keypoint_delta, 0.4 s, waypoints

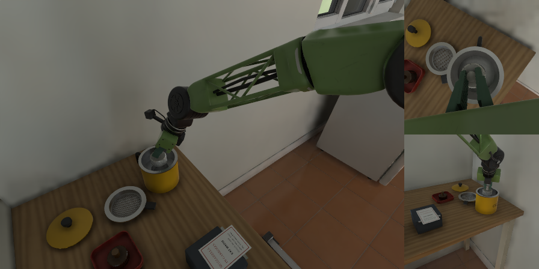R -152 526 511, -50 86 5, 11 0 99, 16. Base. Camera 660, 0 65 76, 100 -1 0

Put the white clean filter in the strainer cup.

R499535501500499508498499492 B500500500
